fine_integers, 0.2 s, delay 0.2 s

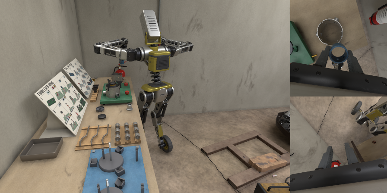R 291 -310 205, 0 0 -100, -72 69 0, 33. L 352 177 216, 17 11 -98, 54 -84 0, 44. Base. Camera -1260 878 571, 78 -48 -40, -52 -85 1
29108,-30964,20506,12304,-28855,14,3261,35223,17673,21593,-29419,-8606,-3059,4436,0,0,0

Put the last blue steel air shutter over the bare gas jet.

29085,-30867,20506,12432,-28807,19,3261,35188,17679,21638,-29418,-8604,-3061,3438,8,-1,2231
